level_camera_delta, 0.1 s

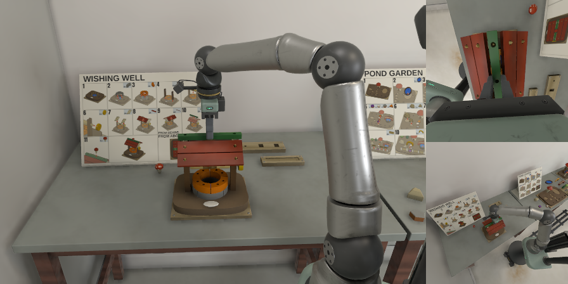R -14 465 902, 0 100 0, -4 0 100, 17. Camera 1611, 0 48 88, 100 1 0

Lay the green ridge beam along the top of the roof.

R500504500500500500491
